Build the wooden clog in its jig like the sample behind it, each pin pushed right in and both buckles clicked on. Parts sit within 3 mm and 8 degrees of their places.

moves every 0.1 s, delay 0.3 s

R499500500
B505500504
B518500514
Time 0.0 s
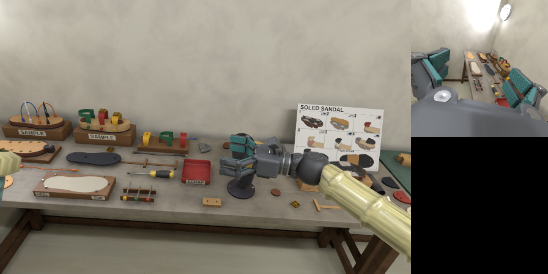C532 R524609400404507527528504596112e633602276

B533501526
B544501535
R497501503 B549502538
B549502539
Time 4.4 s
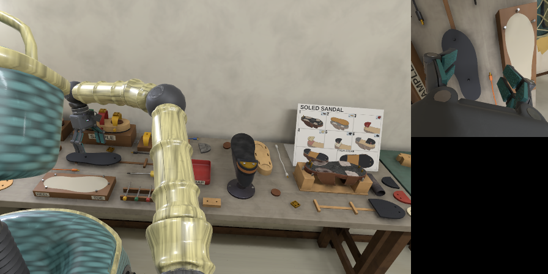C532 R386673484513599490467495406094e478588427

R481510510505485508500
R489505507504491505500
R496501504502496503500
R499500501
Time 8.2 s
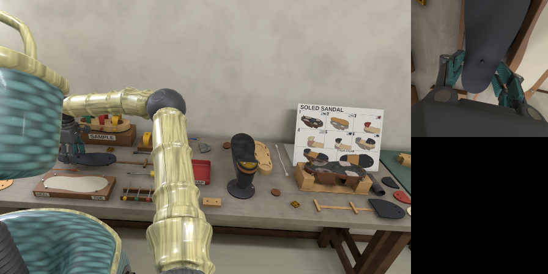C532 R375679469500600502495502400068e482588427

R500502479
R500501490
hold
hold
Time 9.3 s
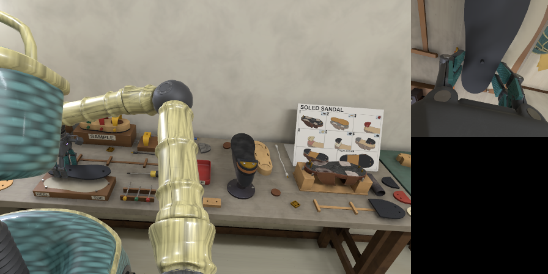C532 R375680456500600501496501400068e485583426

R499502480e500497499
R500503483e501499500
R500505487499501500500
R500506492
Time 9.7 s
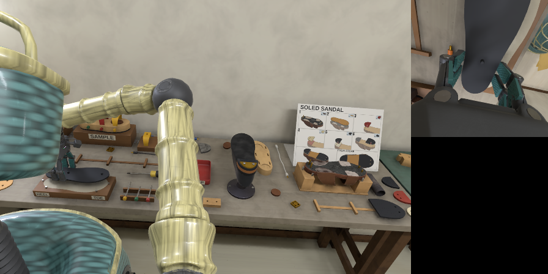C532 R375681450501600501495501400068e485581425

R500508497
R500507500
R500506500
R500503500
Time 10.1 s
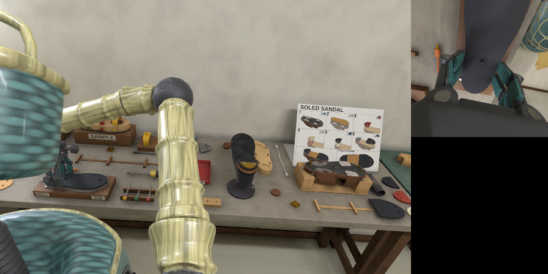C532 R375683445501600500494500400068e485581425

hold
hold
hold
hold
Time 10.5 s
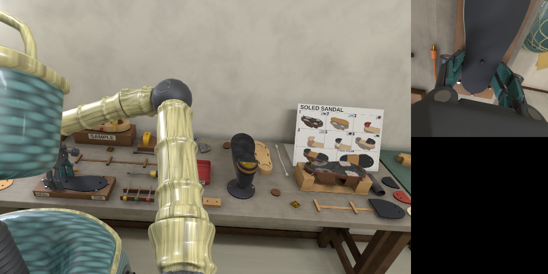C532 R375686445501600500494500400068e485582426

R500500500500500500518
hold
hold
hold
R500496500
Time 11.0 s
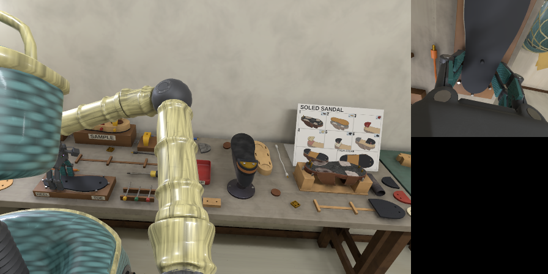C532 R375686445501600500494500400081e485582426

R500490500
R500483499
R499478499e504491497
R499479500e504492497
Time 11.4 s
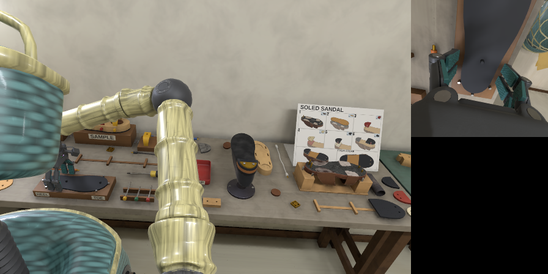C532 R375684445501600500494500400086e485581425

R500484500e502493497
R500490500e501495498
Re500499500
hold
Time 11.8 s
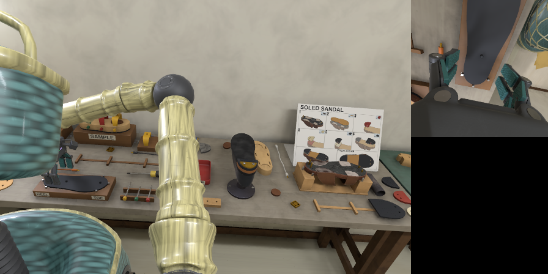C532 R375676445501600500494500400086e486577424

hold
hold
hold
hold
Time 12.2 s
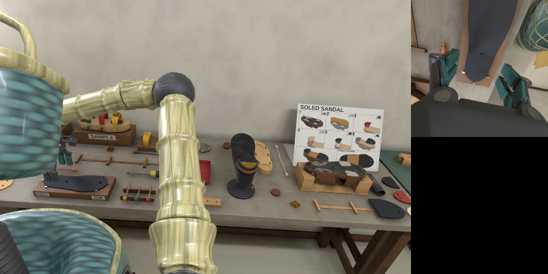C532 R375674445501600500494500400086e487576424

hold
R509498502500498500500
R519496505500496500500
R532493508500494500500e531496500
R542492510500492500506e541498500
R548491513500490500500e546497498
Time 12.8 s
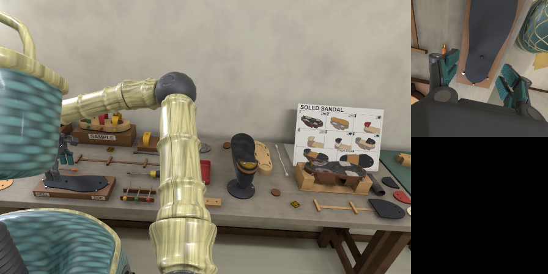C532 R379673446501600500497500400086e490576424

R551491514500490500500e547498497
R551491513500490499500e547499495
R551491513500490499500e546500493
R550491513500490499500e545500491
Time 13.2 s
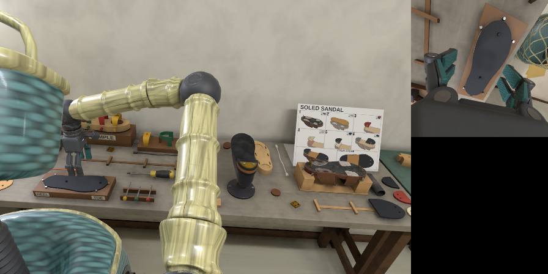C532 R399670453500600500512500401092e510574424

R550491513500490499505e544501490
R551491513500490500500e543502489
R551491513499490500500e542502487
R551491513500490499500e540503486
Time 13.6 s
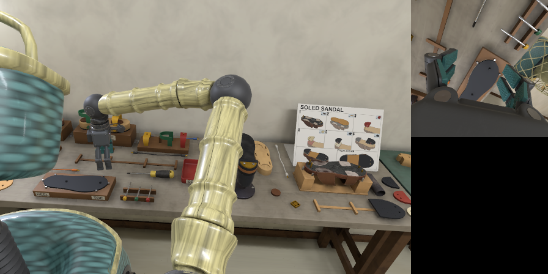C532 R422666459500600501527501404097e531575421

R550490514500490499500e538505486
R549490514500490499500e537505485
R550491513500490499505e536505484
R551491513500490499500e534505483
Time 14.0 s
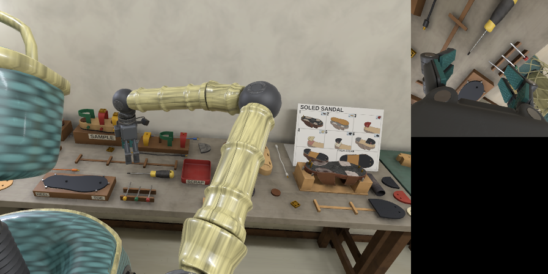C532 R444662466500600500542500409097e550576415

R551490513500490499500e533505482
R550491513500490500500e531506482
R550491513500490500500e529506482
R550491513500491499500e526506483
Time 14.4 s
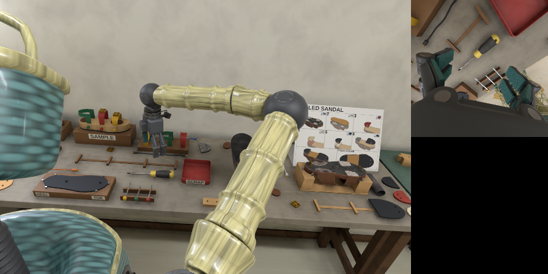C532 R467658473500600501556500417102e566579408

R550491513500491499500e524505483
R550491513500490499500e524507483
R551491513500490499500e522508484
R551491513500490499500e520507484
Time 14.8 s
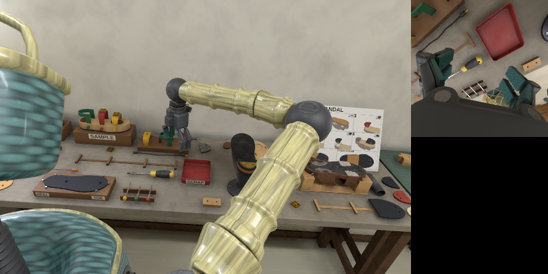C532 R489654480500600500568500426102e579582401

R550491513500490499500e518506485
R549492513500490499500e515505487
R550494513500490500500e514506488
R551496513500490500500e514508488
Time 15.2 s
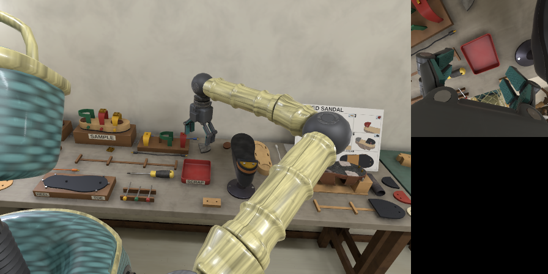C532 R512650487500600500579500438102e589585394

R551497514501490499500e512508490
R551498514501490499500e510507492
R550498513500490499500e508507493
R550498512500490499500e506506495
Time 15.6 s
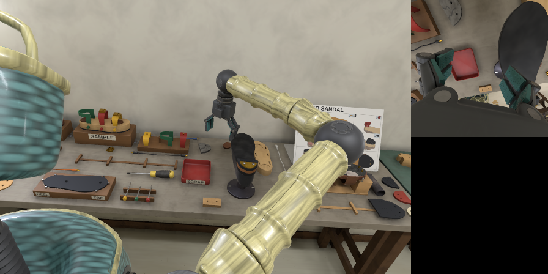C532 R534648494500600500587501452102e595589389

R551498513500490499500e505506496
R551498513500490499500e503506499
R550498513501490499500e502505500
R550498514501490499500e500505502
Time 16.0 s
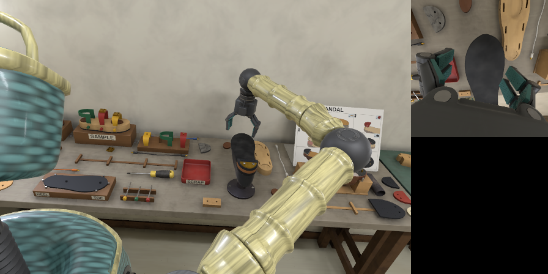C532 R557647500500600500594500466102e598592387

R550500513500490499500e497504505
R546511513500491499500e497510506
R539523512501492499500
R526537508501494499500
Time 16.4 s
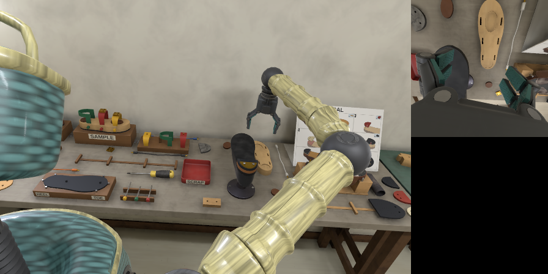C532 R580647507499600500598501481102e598594388

R511546504
R502546502
R499540501e502516503
R498528500e502513502
